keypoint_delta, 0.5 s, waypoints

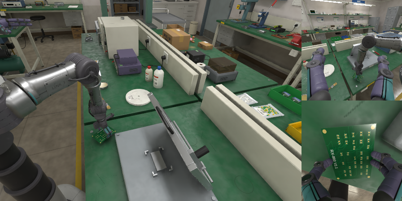R -213 631 530, 0 100 0, 79 0 -61, 59, tips 0 -36 89, 8 34 89, -8 34 89. L -481 163 630, 99 7 -15, -15 9 -98, 83, tips 0 50 96, 8 -49 97, -8 -49 97. Camera 657, 2 62 79, 100 -4 0

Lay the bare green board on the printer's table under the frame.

R501460499511501490488501508t500508500i500494500m500494500 L500500500
